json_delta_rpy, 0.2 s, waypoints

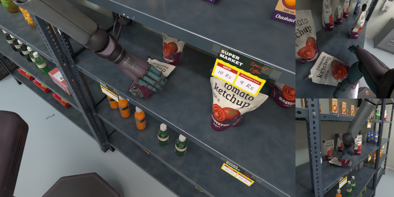R 315 -479 996, 32 -28 -91, -68 -73 -1, 96, tips 15 -34 109, 21 127 110, 4 127 112, -12 127 107, -29 119 90. Camera -241 -441 1583, 60 -4 -80, -12 -99 -5

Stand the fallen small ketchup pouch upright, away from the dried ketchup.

{"arm": {"position": {"x": 27.7, "y": -0.6, "z": -25.9}, "rotation": {"roll": 3.1, "pitch": 3.5, "yaw": 2.1}, "thumb": {"thumb_x": 0.0, "thumb_y": 2.0, "thumb_z": 1.0}, "index": {"index_x": 0.1, "index_y": -1.5, "index_z": 1.3}, "middle": {"middle_x": 0.0, "middle_y": -2.0, "middle_z": 0.0}, "ring": {"ring_x": 0.0, "ring_y": -2.4, "ring_z": 1.6}, "little": {"little_x": -0.1, "little_y": 1.3, "little_z": -1.6}}}
